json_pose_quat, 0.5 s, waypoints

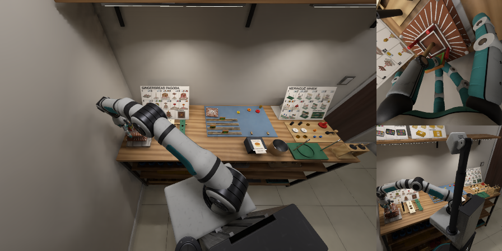R 696 367 1047, 17 -15 -97, 36 93 -8, 4, tips 0 -9 146, 90 -30 145, 6 8 147, -6 8 146, -90 -29 145. Base. Camera 14 164 1761, 58 -22 -78, -35 -94 0
{"arm": {"position": [0.696, 0.367, 1.047], "rotation": [0.100, 0.176, 0.978, -0.059], "gripper": 0.004, "thumb": [0.000, -0.009, 0.146], "index": [0.090, -0.030, 0.145], "middle": [0.006, 0.008, 0.147], "ring": [-0.006, 0.008, 0.146], "little": [-0.090, -0.029, 0.145]}, "base": [0.000, 0.000, 0.000]}

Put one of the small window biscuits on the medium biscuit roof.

{"arm": {"position": [0.696, 0.368, 1.038], "gripper": 0.000, "thumb": [0.000, 0.010, 0.134], "middle": [-0.005, -0.006, 0.136], "ring": [0.004, -0.005, 0.136], "little": [-0.090, -0.030, 0.145]}}
